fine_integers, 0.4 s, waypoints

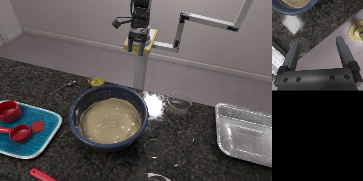R 435 55 247, 41 3 -91, -59 -75 -28, 68. Camera 1058 203 658, -69 -14 -71, -26 96 6
43486,5472,24719,-27354,10143,-5661,6800

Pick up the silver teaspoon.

43801,4262,24133,-27200,11555,-5584,6800
